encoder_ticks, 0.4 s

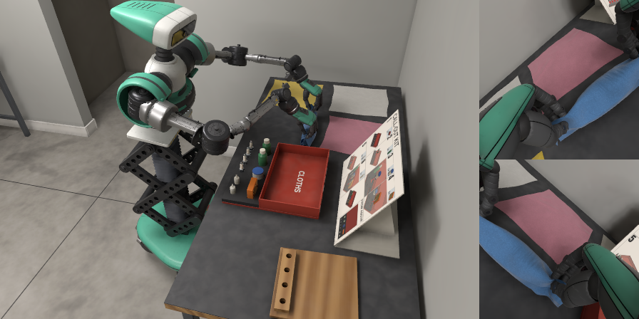R joints 81 14 -76 81 43 -71 59, 603 62 56, 0 8 -100, 99 16 1, 0, tips 16 42 123, 21 58 126, 4 57 125, -13 51 122, -28 53 109. L joints 60 54 -48 95 59 -64 24, 602 245 56, 0 -9 -100, -98 19 -1, 0, tips 17 -42 123, 23 -57 126, 4 -57 125, -12 -50 122, -28 -52 109. Torso joints 232. Base. Camera 722 -1254 975, -23 74 -63, 96 26 -5
2970,2212,1180,2965,2542,1240,2718,0,16,42,123,21,58,126,4,57,125,-13,51,122,-28,53,109,2729,2659,1498,3134,2724,1323,2320,0,17,-42,123,23,-57,126,4,-57,125,-12,-50,122,-28,-52,109,232,0,0,2048

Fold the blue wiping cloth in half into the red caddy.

2932,2245,1145,3048,2497,1239,2788,0,19,65,112,20,41,120,5,50,122,-13,51,122,-28,53,109,2652,2718,1496,3217,2697,1373,2370,0,18,-65,112,20,-40,119,5,-49,122,-12,-50,122,-28,-52,109,233,0,0,2048
